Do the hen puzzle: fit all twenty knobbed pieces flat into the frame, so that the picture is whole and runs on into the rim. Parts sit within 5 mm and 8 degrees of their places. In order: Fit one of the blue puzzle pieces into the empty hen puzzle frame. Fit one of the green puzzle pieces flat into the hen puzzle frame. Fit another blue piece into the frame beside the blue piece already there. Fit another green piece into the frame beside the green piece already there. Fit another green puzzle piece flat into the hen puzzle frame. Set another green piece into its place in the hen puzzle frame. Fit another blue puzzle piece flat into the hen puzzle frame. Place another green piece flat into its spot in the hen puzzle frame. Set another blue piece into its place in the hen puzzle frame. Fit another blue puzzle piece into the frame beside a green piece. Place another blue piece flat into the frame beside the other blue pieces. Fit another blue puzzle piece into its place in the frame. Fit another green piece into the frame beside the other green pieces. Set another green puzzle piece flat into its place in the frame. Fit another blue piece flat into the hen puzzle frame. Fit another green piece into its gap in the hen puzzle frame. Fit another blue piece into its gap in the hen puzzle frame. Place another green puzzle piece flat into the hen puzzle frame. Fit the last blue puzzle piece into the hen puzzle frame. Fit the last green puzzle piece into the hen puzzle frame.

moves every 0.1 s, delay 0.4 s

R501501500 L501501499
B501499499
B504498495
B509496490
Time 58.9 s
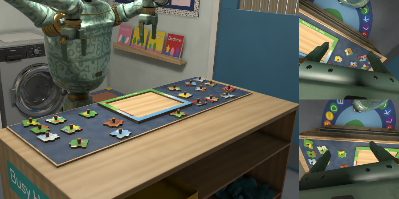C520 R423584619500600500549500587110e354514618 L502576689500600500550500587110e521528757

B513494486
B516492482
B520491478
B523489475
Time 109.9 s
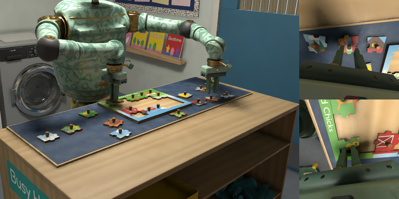C520 R466628611500600500578500437012e411564566 L578628640500600500409500459028e555563707

hold
R499502500500499500500 L499505500
R499503500 L500511501
R499504500 L500514501
R499505501 L500514500
R499506501 L499510500
R499506500 L499506500500500500472
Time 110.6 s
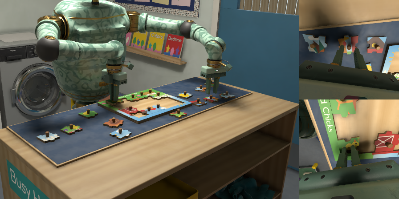C520 R466629611500600500578500438012e411565566 L578629639500600500409500459028e555564707

R499505500 L500503501
R499504500 L500502501
hold
hold
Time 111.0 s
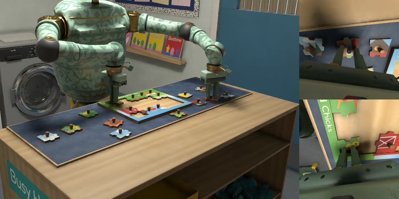C520 R466630611500600500578500438012e411566566 L578634639500600500409500458024e554566706

R500502500500500500517 L500495500
L499487500
R499500501 L497478500
R499498501 L494474499
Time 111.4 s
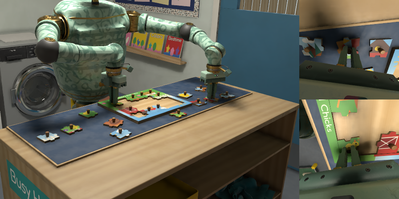C520 R466631611500600500578500438012e411566566 L578634639500600500409500459011e554566706

R500493501 L487477495
R500489500 L479483491
R498483498 L469491488
R495479494 L462498485e497503490
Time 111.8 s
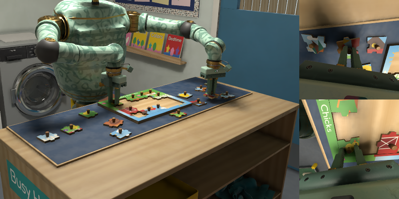C520 R466631611500600500578500438029e411566566 L578627639500600500409500458011e555563707

R490480485 L459501483500501500500e495506487
R483486474 L458501483
R475493462 L457501483
R470499454 L457502483
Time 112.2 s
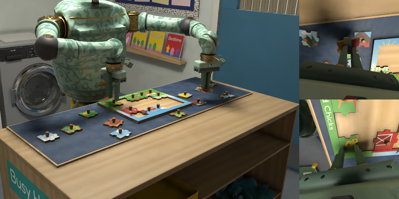C520 R465624610500600500578500438029e409561565 L565621633500600500409500458011e554560705

R467501449499501500500 L457501482
R466501448 L458501483
R466501448 L458501483
R466501448 L458501483500501500500
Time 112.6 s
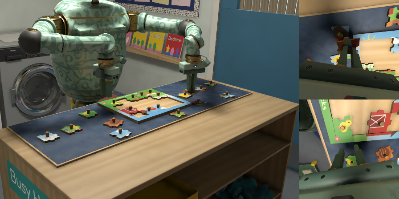C520 R456620594500600500578500438029e391557563 L547621625501600500409501459011e552561697

R466501447 L458501483
R465501447499501501500 L458501483
R465501447 L458501483
R466501448 L458501483
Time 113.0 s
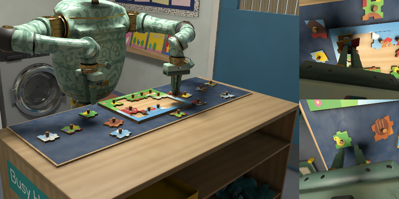C520 R442620571500600500578500437029e371556566 L530621617501600500409501460011e547562687

R467501449 L459501483
R469502451499501500500 L461502484500501501500
R474505458 L467506487
R479509467 L475511490
